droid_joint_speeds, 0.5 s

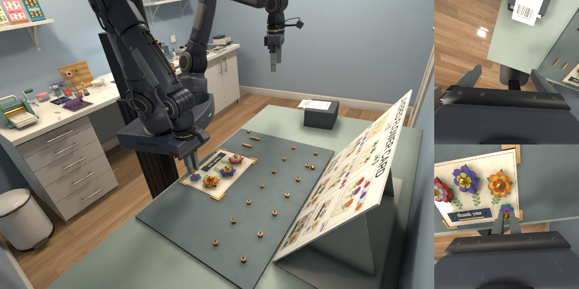R joints -1 14 -34 127 -18 32 2, 301 -363 54, 0 0 -100, -33 -95 0, 12. L joints -22 24 -9 89 -17 73 19, 469 162 228, 0 0 -100, 0 -100 0, 110. Torso joints 503. Base. Camera 653 -888 522, -37 76 -53, 92 36 -13

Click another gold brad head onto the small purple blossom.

[0.02, 0.03, 0.01, 0.01, 0.01, -0.05, -0.01, 0.93, 0.00, 0.00, 0.00, 0.00, 0.00, 0.00, 0.00, 0.00, 0.000, 0.000, 0.000, 0.000]
